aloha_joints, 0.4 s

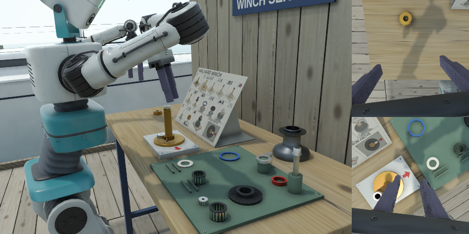R joints 119 39 -93 124 -72 100 -46, 357 -171 212, 15 -17 -97, -77 -64 -1, 43. L joints 109 64 -89 93 -80 108 -149, 450 379 218, 0 0 -100, 0 -100 0, 128. Torso joints 365. Base. Camera -129 -1034 429, 48 83 -28, 86 -51 -5
[1.905, 1.111, -1.545, 1.625, -1.396, 1.884, -2.596, 1.00, 2.079, 0.689, -1.616, 2.169, -1.263, 1.740, -0.810, 0.34, 0.365, 0.000, 0.000, 0.000]

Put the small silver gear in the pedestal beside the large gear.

[1.905, 1.111, -1.546, 1.626, -1.397, 1.884, -2.595, 1.00, 2.052, 1.104, -1.612, 2.380, -1.358, 1.775, -1.174, 0.34, 0.365, 0.000, 0.000, 0.000]
